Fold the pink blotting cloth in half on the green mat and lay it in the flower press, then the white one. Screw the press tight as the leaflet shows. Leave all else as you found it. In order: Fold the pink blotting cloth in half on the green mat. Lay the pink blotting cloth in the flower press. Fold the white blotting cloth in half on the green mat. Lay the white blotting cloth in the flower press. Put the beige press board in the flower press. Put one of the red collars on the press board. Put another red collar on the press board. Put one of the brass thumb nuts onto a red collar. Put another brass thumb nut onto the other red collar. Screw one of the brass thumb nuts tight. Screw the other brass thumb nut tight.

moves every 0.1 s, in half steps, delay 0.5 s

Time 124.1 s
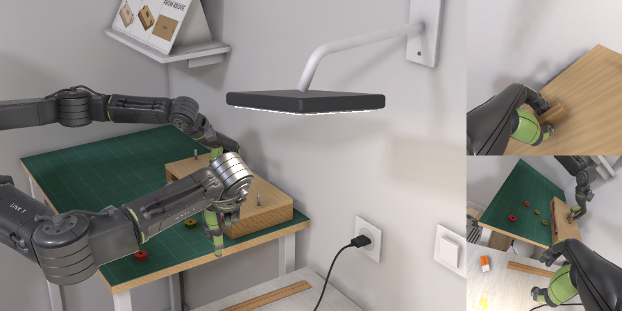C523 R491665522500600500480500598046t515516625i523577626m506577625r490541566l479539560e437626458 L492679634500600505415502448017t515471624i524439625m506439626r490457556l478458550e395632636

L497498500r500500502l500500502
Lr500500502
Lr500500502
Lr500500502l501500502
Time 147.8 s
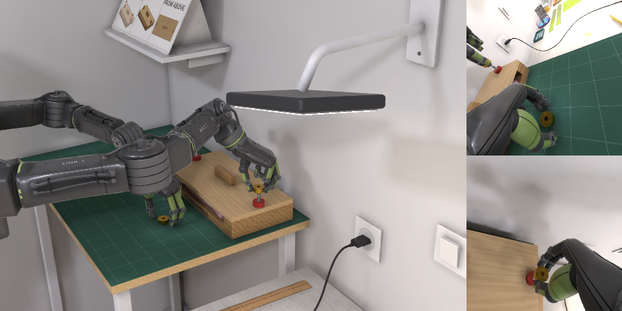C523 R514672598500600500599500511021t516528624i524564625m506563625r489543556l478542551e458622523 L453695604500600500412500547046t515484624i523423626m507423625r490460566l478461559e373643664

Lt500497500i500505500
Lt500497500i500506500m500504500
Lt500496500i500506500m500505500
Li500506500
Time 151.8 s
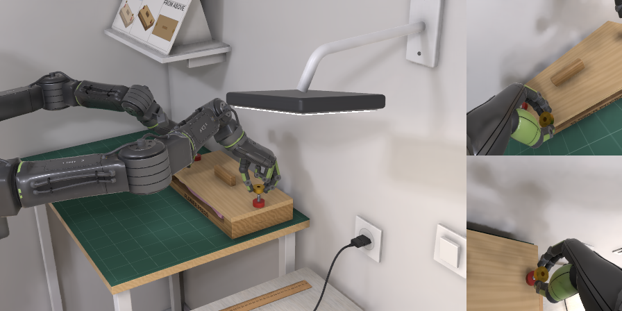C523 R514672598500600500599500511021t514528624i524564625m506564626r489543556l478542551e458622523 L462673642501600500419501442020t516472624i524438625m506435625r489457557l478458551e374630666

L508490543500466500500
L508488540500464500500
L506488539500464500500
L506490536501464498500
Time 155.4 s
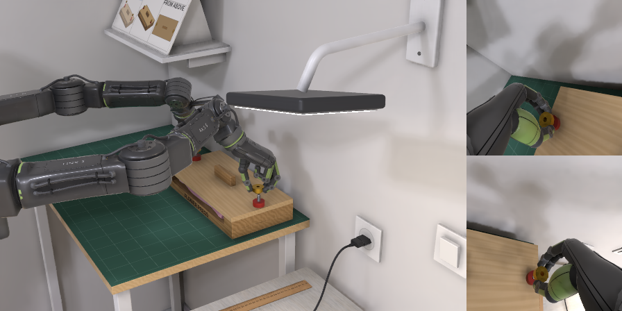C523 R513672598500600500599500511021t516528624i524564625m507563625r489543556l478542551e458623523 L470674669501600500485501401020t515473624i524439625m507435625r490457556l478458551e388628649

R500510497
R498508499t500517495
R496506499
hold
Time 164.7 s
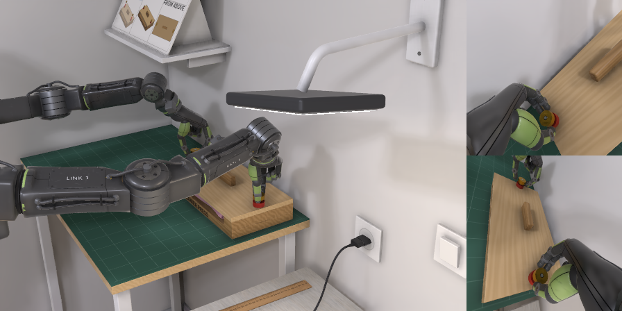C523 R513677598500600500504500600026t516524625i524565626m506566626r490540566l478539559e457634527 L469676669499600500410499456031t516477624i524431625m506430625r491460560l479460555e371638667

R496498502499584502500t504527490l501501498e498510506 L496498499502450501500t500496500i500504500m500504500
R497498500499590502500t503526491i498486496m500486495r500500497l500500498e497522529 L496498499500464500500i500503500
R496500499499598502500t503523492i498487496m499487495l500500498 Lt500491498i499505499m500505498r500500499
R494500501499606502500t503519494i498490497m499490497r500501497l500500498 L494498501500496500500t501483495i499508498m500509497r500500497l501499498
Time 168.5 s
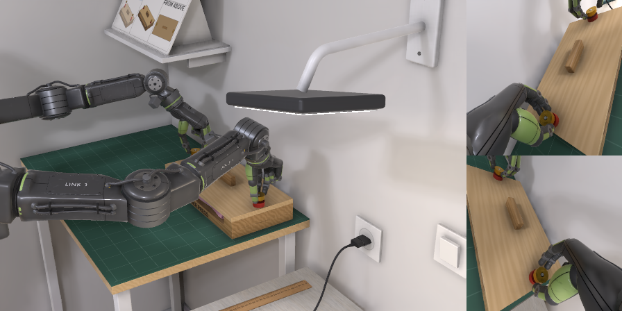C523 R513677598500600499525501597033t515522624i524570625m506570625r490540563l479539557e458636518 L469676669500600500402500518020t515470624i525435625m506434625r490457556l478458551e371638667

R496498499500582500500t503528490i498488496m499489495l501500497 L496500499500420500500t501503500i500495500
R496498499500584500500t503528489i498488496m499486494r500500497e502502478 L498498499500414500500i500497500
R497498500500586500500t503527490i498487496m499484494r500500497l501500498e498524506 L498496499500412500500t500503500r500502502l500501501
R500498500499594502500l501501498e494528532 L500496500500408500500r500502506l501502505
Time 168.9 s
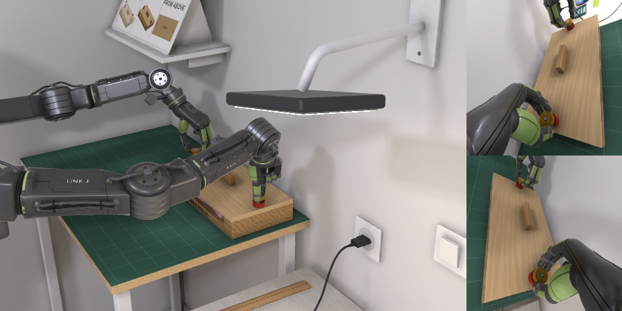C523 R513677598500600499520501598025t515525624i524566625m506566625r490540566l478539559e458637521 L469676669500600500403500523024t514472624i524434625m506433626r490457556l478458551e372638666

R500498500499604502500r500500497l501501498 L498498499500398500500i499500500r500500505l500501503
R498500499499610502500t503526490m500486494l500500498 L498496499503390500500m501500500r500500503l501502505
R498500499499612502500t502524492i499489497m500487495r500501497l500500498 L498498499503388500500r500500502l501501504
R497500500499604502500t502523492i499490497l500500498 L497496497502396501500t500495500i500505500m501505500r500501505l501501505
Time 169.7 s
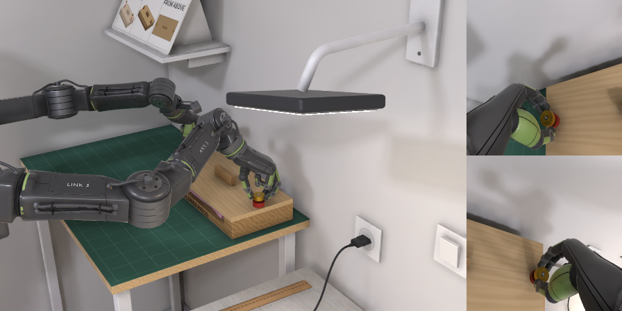C523 R513677598500600500600500499020t516529624i523563624m506565625r490540559l479540554e456639528 L469676669500600500459500409032t515477624i524430625m506429625r490459562l478461557e382635657

R496500499500416500500t500497500i500504500m500504500e521512419 L496500499499584502500t502480494i499509497m499509496r500500497l501500497e439512579
R495498496500396500500t499496500i500505500m500505500 L497498497497604500500t503473490i498514495m499512495
R495496496500388500500m500503500 L497498497498612499500t503473489i498514495r500500497
R497494497503392500500m500501500 L497498497498608499500t502473490i498515495m500511496r500500497l501500497
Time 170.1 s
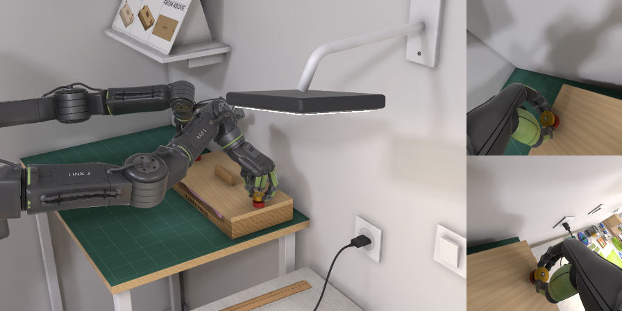C523 R513677598501600500593499464021t515528624i524563625m506566625r490541557l479540552e454638538 L469676669500600500493500400025t515474624i524434626m507434626r490460566l478461560e389633647

R498494499503398500500t500498500r500500502l500500502e504496461 L498498499498600499500i498516495m500511495e459506534
R501494498503406500500i500501500r500500504l501498503 L498498499498594499500t502475490m500512495r500500497
R501494498504410498500r500499504 L497498497497590500500t503476491i498515496m500511496r500499497l500500498
R498496499504412498500m500501500r500500502l501499503 L497498497497588500500t503477492i498514496m500510496l500500498
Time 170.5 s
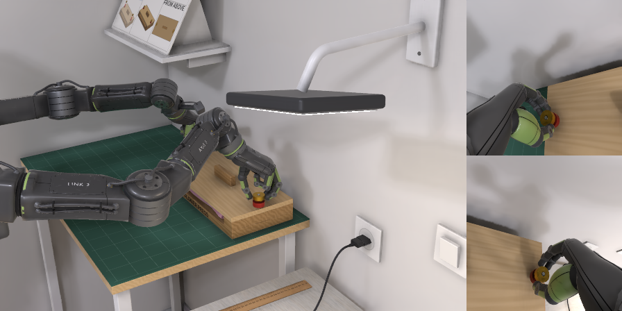C523 R513677598500600499595500533030t516524624i524568625m506570625r490540558l478540553e457640520 L469676669499600500431499428020t515470624i523434625m506436624r490460563l479461557e376636663

R498496499501418498500t500504500i500497500m501496500r500500504l500501504 L498498496498584499500t503479493i498513496m500509497r500499497l500499498
R498496499501428498500l500501503 L498498496498572499500t503480493i498512496r500499498
R497496500501452498500 L498496496498548499500t502486496i499508498m500506498
R497498497501498498500t499499500i500497500m500496500 L497496495500504500500t500496499i500502500m500501500r500500501l500501501e507494495
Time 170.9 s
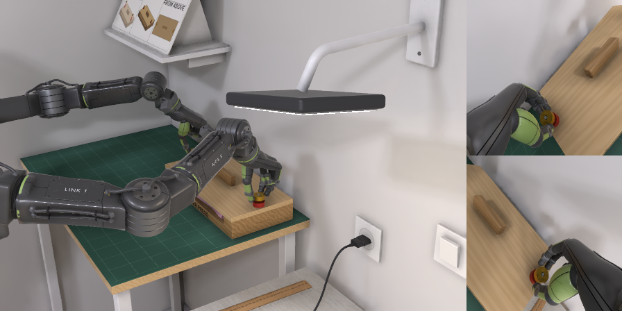C523 R513677598500600499558501582032t515523624i524569625m506570625r490540561l479539556e458640515 L469676669500600500402500482020t514470624i524434625m506436624r490460560l479461554e369637668

R495498496498540499500i500497501 L497498495502460501500t500501500i500498500m500498500e475500521
R495500496498568499500t499502499i500501500m500501500 L495498496502432501500t500502500i500496500m500496500
R496498499500580500500t500511498i499498499m499497499r500501499l500500499 L495498496502418501500t501503500i500495500m500495500
R496500499500588503500t502522494i499493497m499491496r500500497l500500497e497528479 L496498499503412500500m500497500
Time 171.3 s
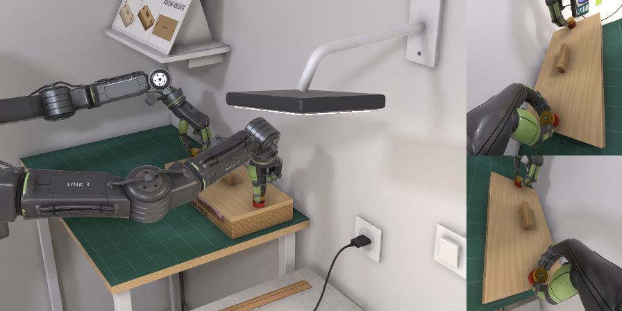C523 R513677598500600500503500600028t516524624i524567625m507567625r491540565l479539559e457637528 L469676670500600499408500539021t515471624i523435625m506436624r490459557l479460552e376637663

R498500499500592503500t503530490i498487496m499485494e492538509 L497498500501408498500m500498500
R498500499500596500500t503527490r500500497 L499498502500404500500e526496478
R500500500497604500500i498487496m499484493r500500497l501501498 L500496500500396500500
R501500498499608502500t502526490m499483493l501501498 L498498499502392501500t501502500r500500502l500500503
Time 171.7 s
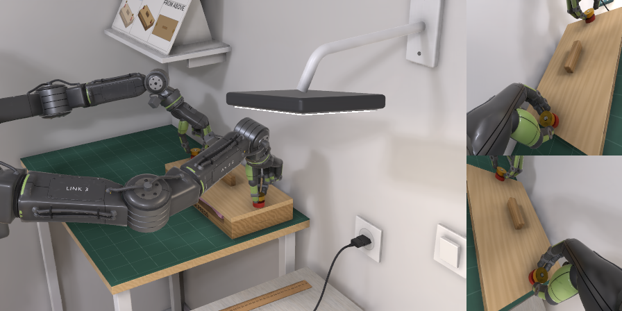C523 R513677598501600499544500590025t515526624i524565625m507566625r491540565l479539559e458640517 L469676669499600500400499498028t514474624i523431625m506431625r490459558l478461553e369637668

R500500500499612502500r499500497l501501498 L498496499502388501500
R498502499499606502500i498488496m500484494r499500497l500500498 L500498497502394501500t501496500i500505500m500504500r500501507l501500506
R498502499500586500500t501524491i499489497m500486495l500500498e480474587 L498498496502414501500t500496500
R497500497498552499500t500516495i499493498m500491497r500500499 L495498496502446501500i500505500m500504500
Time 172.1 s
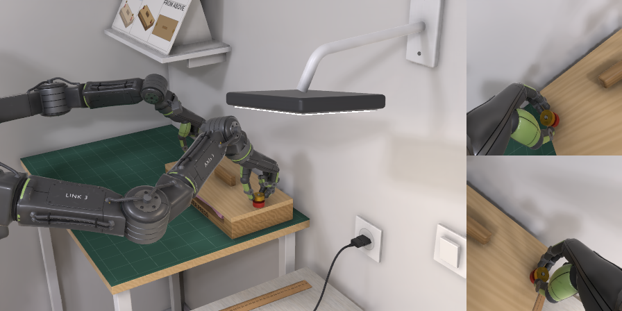C523 R513677598500600500587500549020t516530623i523564624m506566625r491540562l479539557e457645518 L469676669500600499419499441031t514475624i524429625m506430625r490459558l478461553e371636667

R497500497498502499500t500504499i500499499m500498499r500500501l500500501 L494498498500496500500t500502500i500504500m500504500l500500501
R497500497499456502500t500499500i500502500m500501500 L496498499500544500500t501493499i500504499m500502499e469506550
R497500497502420501500t500497500i500504500m500504500 L494498501500582500500t502483495i499508497m500507497r500499498l500500498
R497500497502396501500t499496500i500504500m500505500 L496498499499604502500t503473492i498512496m499510496r500500497l501500497
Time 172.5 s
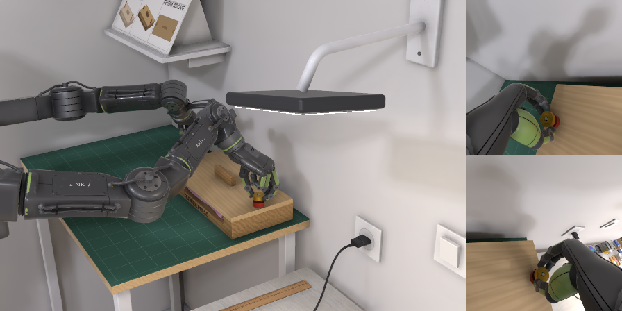C523 R513677598500600501595500468019t516529624i523563624m505565625r490540559l479540553e453641538 L469676669500600499489499401027t515474624i524433625m506432625r490460564l479461559e389633648

R497496497501388498500 L497498497497610500500t502473490i498514495m499511496e434514570
R497494497503388497500m500501500 L497498497498610499500t502473490i498516495r500500497l501499497
R497494500504394498500e506492455 L497498497497604497500r500500497e454508540
R497494500503400500500t499499500i500501501r500500502l501500502 L498498499496596499500t502475490m500511495l500500498
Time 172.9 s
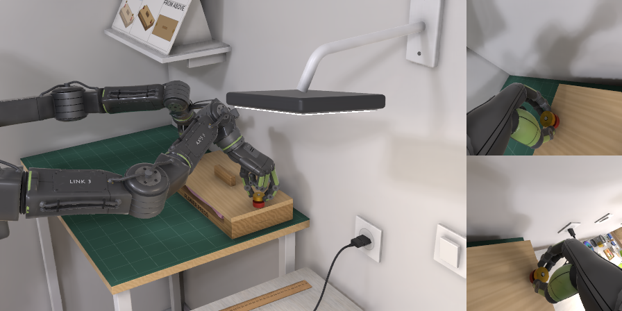C523 R513677598500600500600500490024t517527624i524565624m505567625r490540559l478540554e455643531 L469676669500600500466500406022t515473624i524435625m506435624r490460565l479461559e383634655

R500490497504406498500i500502501m501500500l500500502 L500498497497592500500t502476491i498515495m500510496r500500497l500500498
R498492499504410498500 L498498496498590499500t502478492i498514495l500500498
R500494500504416498500t499503500i500496500m501496500r500500505l500499504 L498498496498584499500t501480493i498513496m500508497r500499497l500499498
R500496500504428498500 L498498496498572499500t502481493i498512496l500499498
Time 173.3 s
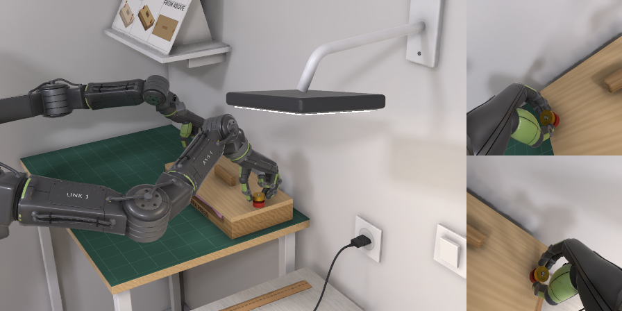C523 R513678598500600499583501556030t516524624i524568624m505570625r490540560l478540554e456645519 L469676669499600501414500450020t515470624i524434625m505436624r490460562l479461556e373636666

R498496499501454498500m500496500 L498496496498548499500t501487496i499508498m500505498l500500499
R497496497500498497500t499500500i500501500m500501500 L497496495500502500500t500496500i500502500m500501500r500501501l500501501
R497498497498540499500t500509498i499497499m500497499r500501499l501500499 L495498496502460501500t500501500i500498500m500498500e475502521
R495498496500566500500t501520495i499492498m500492497r500500497l501500497 L495498496503434500500t501502500i500495500m500496500
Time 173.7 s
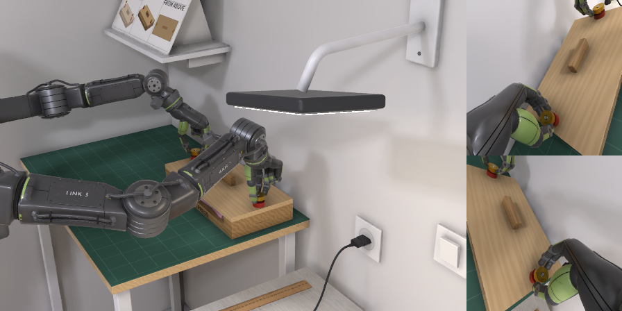C523 R513677598500600499522501598030t515524624i524569625m506569625r490540562l478540557e457642523 L469676670499600500402499521020t515471624i524435625m505436624r491460558l479460553e372638666

R494498498500578500500t503530490i498486496m499487495e500528456 L497498497501420498500t502503500i500495500m500496500
R496498499500584500500m499488495r500500497l501500497e493540484 L497498500501414498500i500497500
R497498500499590502500t504527490i498485495m499485494r500500497l501500497e488542514 L496498502500410500500
R500498500500596503500 L497498500500404500500
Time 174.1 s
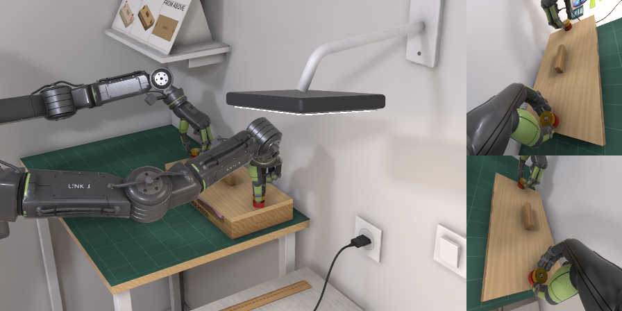C523 R513677598500600499516501599026t515525624i524566625m506566625r490540566l479539560e457641524 L469676669499600500404499527023t513473624i524435625m505435624r491460558l478461553e373637666

R500500500499604502500r500500497l500500498 L498498499500398500500t500501500r500500502l501500502
R498500499499610502500i498487496r500500497l500500498 L498496499502392501500i500499500m501499500l500500503
R497502500499612502500t503525491i498488496m500487495l500500498 L500496500502388501500t500501500m501499501r499499504l500500503
R499502502499608502500t503523492i498489497m500488496r500501498l500501498e483468592 L498498499502392501500t500495500i500504500m501503501r499499506l500500505
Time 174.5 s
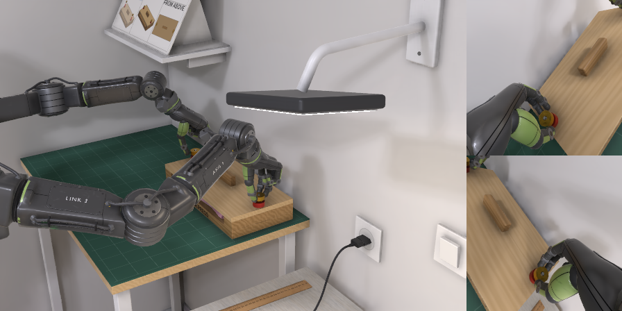C523 R513677598500600499569500572020t514529623i524564625m506565625r490540562l479539556e456649519 L469676669500600500406500467030t515476624i524430625m505431624r491460559l478461553e369635669

R497502500497588500500t503522493i498490497m500489496 L497498497502412501500t500495500
R497502500497562500500t504521493i498491497m500490496 L497498497502438501500m500505500
R497502500499532502500t504519494i499492497r499501499l500501499 L497498497502468501500t501500500m500502500r500500501
R496502499499510502500t504518495i499492498m500491497 L496498499500490500500t502491498i499503499m500504498r500500499l500500499
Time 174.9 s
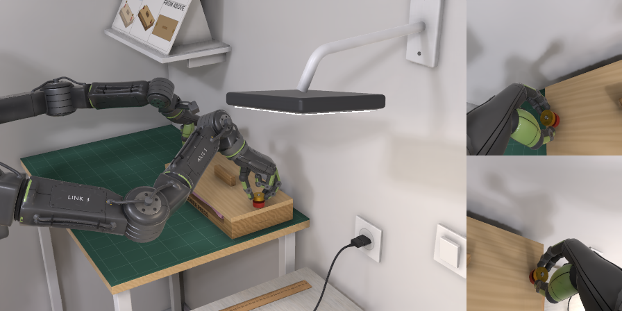C523 R513677598500600501600500502020t514529624i524563625m506565624r491540559l479539553e454649530 L469676669500600499456499410031t515476624i524430625m506430625r490460561l478461556e381633658

R496502499499502502500i499493498r499501499l500501499 Lt502480494i498509498m499510496r500500497l501500497
Rt504520494i498492498r500502499 Lt503474491i498512497m499513495
Lt502480493i499509497m499510496r500500497
R497502500499494502500t503514496i499494498m500493497r500501500 L496498499500504500500t502477492i499511496m500512495r500500497l501500497
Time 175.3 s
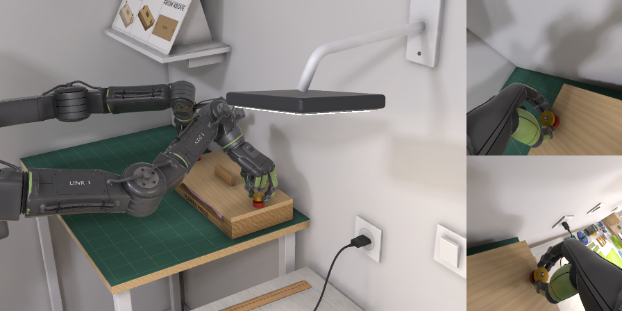C523 R513677598501600500590499456020t513528624i523563625m506565624r490541557l479540552e451643543 L469676669500600500502500400025t514473624i524433625m506433626r490459566l478461560e392631643

R494500501499474502500t501504499i500498499m500498499r500499500 L496498499500524500500t501480494i499510497m500511496
R494500501500448500500t500499500i501501500m500501500 L496498499500550500500r500500497
R494500501502420501500t499497500i500503500m500503500r500499500 L497498500499580502500i498509498r500499497l500500498
R496498499500400500500t499495500i500504500m500504500 L497500500497600500500t500481494m500510496l500500498e430510585
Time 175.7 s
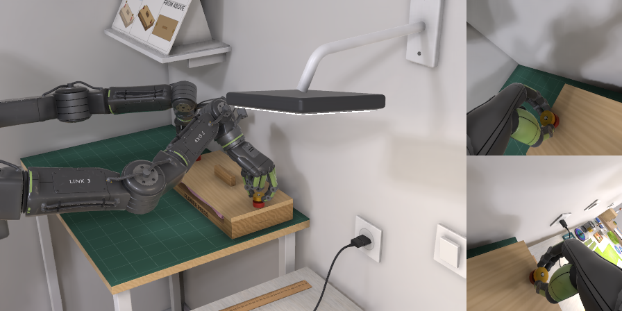C523 R513677598501600500589499455021t514528624i523563625m506565625r490543556l478541551e451643544 L469676669500600500503500400021t515471624i524435625m506434625r490460563l479461557e392631643

R497496497500388500500m500503500 L496500499498610499500t501479493m500510496r500499497l500499498
R497496497501390498500e511502434 L496500499498610499500t501478492i499510497m500511496l500499498
R497496497503400500500t500499500i500501500r500500502l500499501 L496500499497602500500t501477492i499511497r500499498
R498496499503408500500t501500500i500502500l500499503e507486480 L497500500497594500500t500478492l500499499e472504521
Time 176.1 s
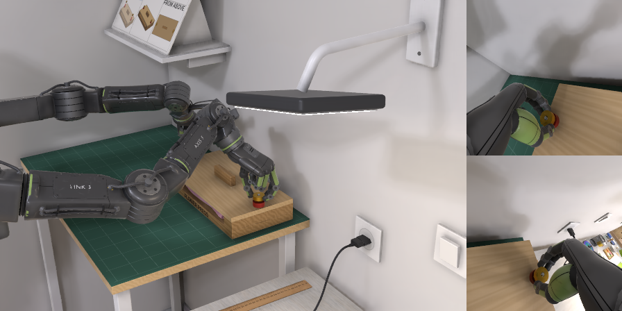C523 R513677598500600500599500489025t515526624i524565625m506567625r490542556l478541551e453647534 L469676669499600500468500405021t515471624i524435625m506435625r490460559l479461554e384634654

R498496499503410500500m500501500r500499505 L498500499498588499500t500479493m499512495r500499499
R500494497501414498500l501499506 L498500499498584499500t500480493i498510497r499499499l500499499
R498494499501418498500t501504500i500497500m500496500r500499507l501499506 L498500499497582500500t500483494i498508497m499510496
R500496500501428498500 L498498499498574499500
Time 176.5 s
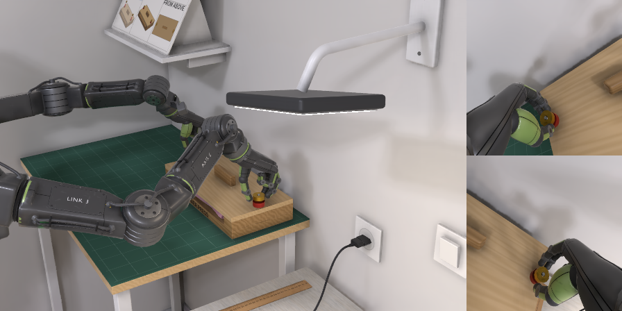C523 R513677598501600499583500555031t514522624i524568625m506570625r490541556l478541551e455649521 L469676669499600500415500448021t516470624i524435625m507434625r490459557l479460552e373635666

R498498499501442498500 L498498499498560499500t501485495i499506498m500508497
R496498499501484498500t500499500i500497500m500496500 L497498497500516500500t500494499i500502500m500503500
R496498499500530500500i500497500 L497498497501470498500t500500501i500499500m500499500
R495500496499560502500i500499500m500500501 L497498497503440500500t500502500i500496500m500496500e463500529
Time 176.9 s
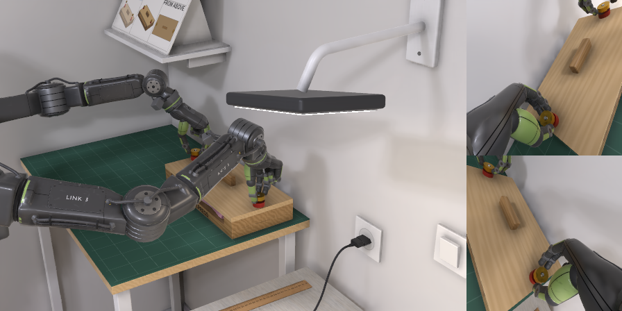C523 R513677598500600500526500597031t515523624i524570625m506570625r490540562l479539557e456644523 L469676669499600500401499516021t515471624i524436625m506434625r490458556l478459551e371637667

R494500498499574502500t500509499i500499500m500498499e494548466 L496500499502424501500t501503500i500494501m500495500
R497500497500584500500t501520495i499494498m499492496r500500497l500500498e487552487 L497498500502416501500i500496500e486494514
R498500499500590500500t503529490i498488496m499486493 L497498500501412498500i500498500
R498498499499594502500t503527490i498488496m499485493r500500497l501500497 L498498499501406498500t500502500r501502503l501501504
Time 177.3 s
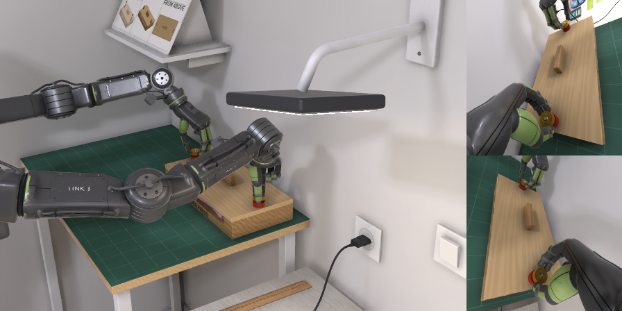C523 R513677598500600500513500599026t515523624i524565625m506564625r490540566l479539559e456642526 L469676669500600500405500530023t514473624i524435625m506434625r489457556l478458551e373637665

R500498500499600502500t502527490i498488496m499484493r500500497 L500496497500400500500r501502506l500501503
R501500498499608502500t502526490r500500497l501501498 L500496497500392500500i500499500r500501505l501502506
R500500497499612502500m500484494r500500497l500500498 L498496499502388501500t501501500r500500503l500501503
R498500499499612502500t500521493i499491497m500487495r500500497l500500498 L498496499502388501500t501496500i500502500m500504500r500500506l501501505e581480409
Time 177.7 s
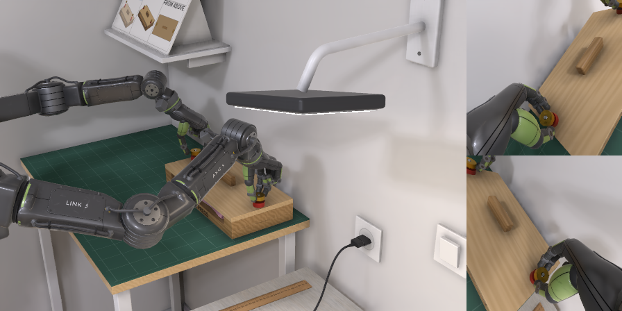C523 R513677598500600500559500581021t515529623i524564625m506566625r490540564l479539558e455650521 L469676669499600500402499480030t514475624i524430625m506430625r489457556l478458551e369636669

R498500499500594500500t499519494i499491498m500488496l500500498 L497496497502406501500t501495500i500504500m500505500
R496500499498568499500t500517494i499492498m500489496r500500498 L495494496502432501500m500505500
R497500497497522500500t500508498i500497499m500495499r500501500 L495498496500476500500t500501500i500504500m500504500
R497500497499474502500t501500500i500501500m500501500r500500501l500500501 L497498497500526500500i500504500
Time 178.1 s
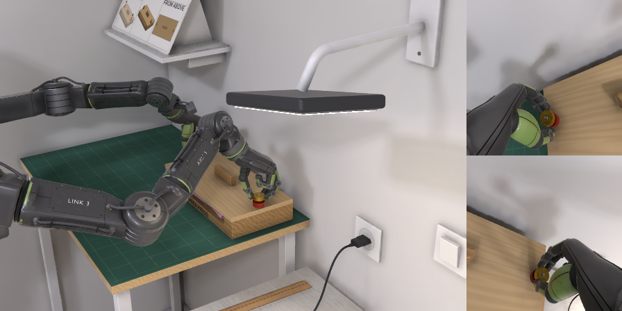C523 R513677599500600500600500509019t517530623i523563624m505565625r490540560l479540555e453651531 L469676669500600499450499413032t514477624i524429625m506429625r490459561l478461556e380634659

R495500496502432501500t500498500i500503500m500503500 L496498499500568500500t500492498i500503499m500504498r500500499
R497500497501402498500t499496500i499504500m500505500 L497498497500596500500t501483496i499506498m500507497r500500497l500500498
R497498497501388498500e516520412 L498500496498610499500t502477493i498509497m500509496e428512580
R497496497501386498500i500502500m500501500 L498498496497612500500t502480494i498510497r500500497l501500497
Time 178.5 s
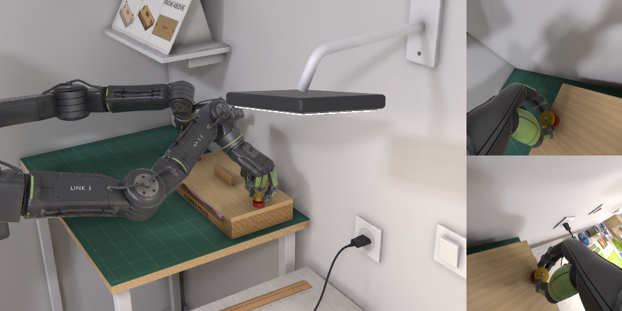C523 R513677598501600500592499461020t516529623i523563625m506566625r490540558l479540553e450647544 L469676669500600500497500400025t515473624i524433625m506434626r490459566l479461559e390631646

R498494499503392500500t500499500 L497498497497604500500m500509496r500500497
R498494499503400500500t500499500r500500501l500500501e507488470 L498498496498596499500t502480494i499512497m500510496l501499497e467506524
R498492499504408498500t499499500i500501500m500501500r500500503l501499502 L498498496498590499500t502477492i498513496m500512495r500500497
R500492497504414498500r500500504l500499504 L498498496498586499500t502474491i498514496m500513495r500500497l500500498
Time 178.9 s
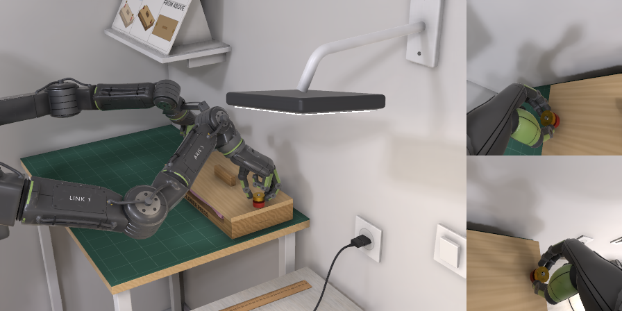C523 R513678598500600499599500512027t517526624i523567625m506569625r491540559l479540554e452652533 L469676669499600500447500415021t515471624i524434625m506436625r490459564l479461558e381633658

R500494497504416498500t499499501i501501501m500499500r500500504 L498498496498584499500t502474490m500513494l500500498
R498494499504424498500t499503501i501497501m500495500r499500504l500500503 L497498495498578499500r499499497l500500498
R498496499501434498500 L497498495500566500500t503477491i498512496m500511495r500500498
R498496499501468498500t500505500i500494500m500495500 L497498495500532500500t501489497i499506498m500506498r500500499
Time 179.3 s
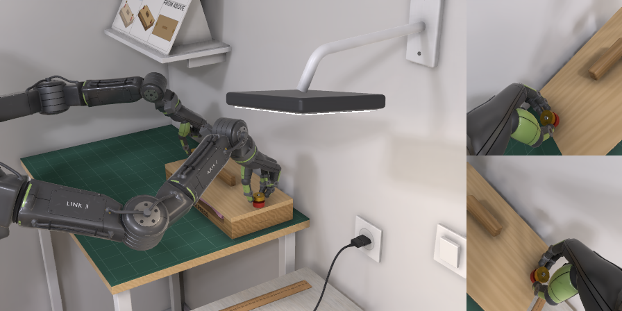C523 R513678598500600498558501582030t516524624i523569625m506570625r491540561l479540555e455651521 L469676670499600500402499482020t515470624i524434625m506436625r490460561l479460555e369635669

R496498499501516498500t500505499i499498499m500499499 L497498495500484500500t501500500i500499500m500500501r500500501l500500501
R495500496500554500500t501515496i499494498m500496498r500501498l500500498 L495498496502446501500t500502500i500497500m500497500e471498525
R495498496500574500500t503525492i498491497m500492496r500500497l501500497 L495498496502426501500t501503500i500495500m500495500
R496498499500582500500t504526491i498489496m500489495 L495498496500418500500t501503500r500500501e484502513
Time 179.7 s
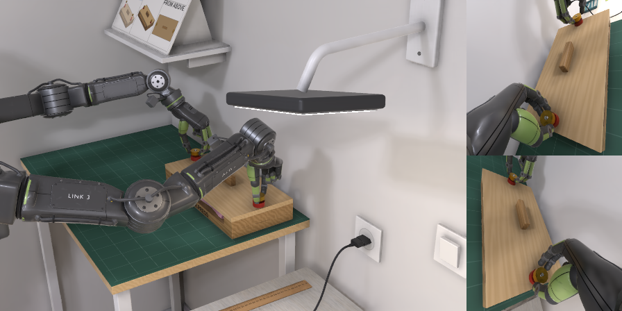C523 R513677598500600499506501600027t515525625i524567626m506566625r490540565l479539559e455642530 L469676670500600500407500536020t514470624i524434625m506436625r490459558l479460552e374636664

R497498500499588502500t503520493i499490497m500490496r500500497l501501497 L497498500500412500500t501502500i500499500e500512497
R499498502499594502500t503522492i499488496m500489495r500500497 L499500502502406501500
R497500500500600503500t504525491i498487496m499487495l501501498 L498498499502400501500
R497500500502608501500t504527490r500501497l500500498 L498496499503392500500
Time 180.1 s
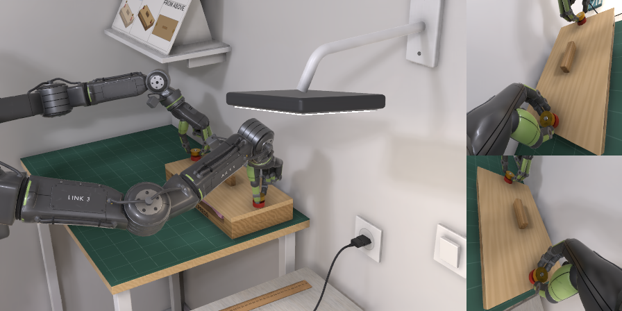C523 R513677598500600500535500594022t514528624i524564625m506565625r490540564l479539558e455649523 L469676669500600500400500508027t514474624i523432625m506433625r490459559l479460553e370636668

R497500500499612502500m499487495l500500498 L497496500503388500500t500501500m500499500r500500502l501501502
R499500502499612502500t504526491r500501497l500500498 L497496500502388501500t501500500i500499500m500501500r500501505l500501505
R497500500499600502500t504525491m500488495l500501498 L497496500502400501500t501496500i500503500m500504500r500500506l500501506
R497502500499576502500t504523493i499490497m500490496 L497498497502424501500
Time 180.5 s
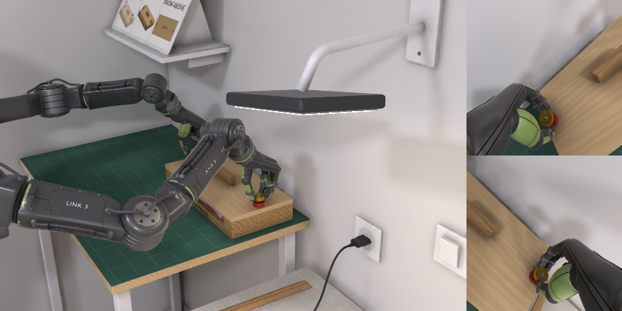C523 R513677598500600499581500559021t514528624i524564625m506565624r490540561l479540555e455651520 L469676669499600499412499452030t514476624i523430625m506431625r490459559l479460553e370637668

R496500499499534502500t502511497i499495498m500495498 L497498497502466501500m500504500
R496500499499484502500t501500500i500501500m500500501r500500501l500499501 L496498499502516501500t500502500i500503500m500501500e490498515
R496500499499440502500t500498500i500503500m500502500 L494498501500562500500t500495499i500501500m500503499
R496500499500408500500t500496500i500504500m500504500 L494498501497592500500t501483496i499506499m500508497r500500498l500499498
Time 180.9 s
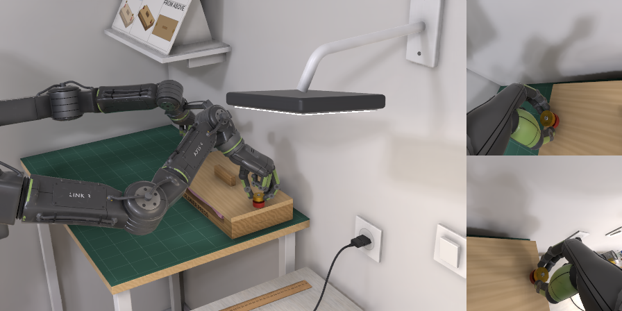C523 R513677598501600501599499483020t514528624i523563625m505565624r490541558l479540553e452650534 L469676669500600499474499404030t515476624i523430625m506431625r491460563l479461557e383635655

R496498499500392500500i500503500m500504500e518520413 L496500499497606500500t503472491i498511497m500513495r500500497l501500497e428514578
R497496497500388500500i500502500m500503500 L497500497498612499500t503472489i498514495m500513494l501499497
R498494496501392498500 L498498499498608499500t502472489i498516495m499514494r500500497l501499497
R498496499503400500500t500499500i500501500r500500502l501500502 L500498497498600499500r500500497e466502529
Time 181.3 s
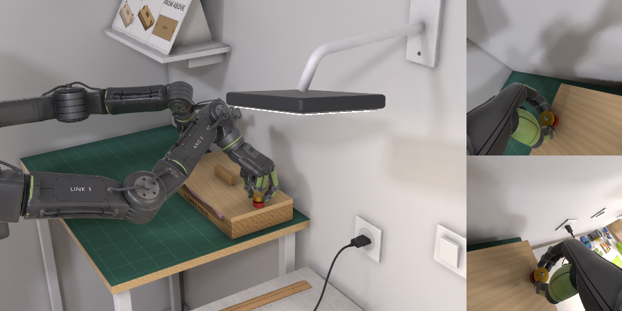C523 R513677598501600500596499472023t514527624i523565625m505565625r490541558l478540552e450648541 L469676669500600500485500401025t515474624i524433625m506434625r490460566l479461560e389633647

R498496499503406500500t501499500i500502500r500499504e507478488 L500498497498594499500l500500498
R500496497503410500500l501499505 L498498496498590499500t503474490m500513495r499500497l500500498
R501496496503414500500t501501501i500501501m501501501r500500506 L498498496498588499500t503475491i499514496l500500498
R498496499503422500500t501504501i500497501m501497501l500500504 L498498496498580499500t503477492m501511496r500499497l500499498
